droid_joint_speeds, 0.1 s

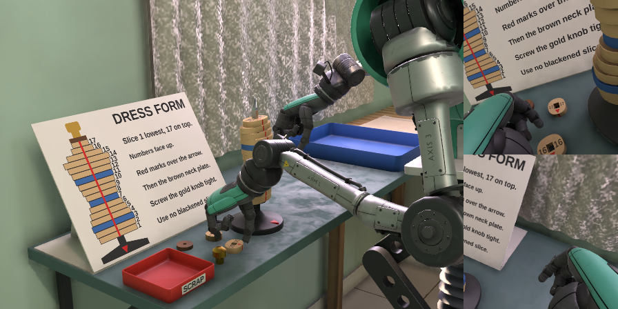R joints 53 58 -70 127 34 -57 82, 436 -71 141, -1 39 -92, 100 2 0, 30, tips 15 16 124, 15 78 126, 6 43 74, -10 40 66, -21 39 60. L joints -21 16 -1 130 4 -66 34, 376 229 33, 6 -18 -98, -95 -31 -1, 28, tips 15 -16 124, 16 -76 125, 6 -43 74, -10 -40 66, -21 -39 60. Torso joints 281. Camera -295 1054 496, 60 -75 -27, -78 -62 -2

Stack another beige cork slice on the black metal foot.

[0.00, 0.00, 0.00, 0.00, 0.00, 0.00, 0.00, 0.69, 0.000, 0.000, 0.000, 0.000, 0.000, 0.000, 0.000, 0.000, 0.000, 0.000, 0.000, 0.000, 0.000, 0.000, 0.000, -0.05, 0.02, -0.04, 0.04, 0.01, 0.03, -0.04, 0.70, 0.000, 0.000, 0.000, 0.000, 0.000, 0.000, 0.000, 0.000, 0.000, 0.000, 0.000, 0.000, 0.000, 0.000, 0.000, 0.000]
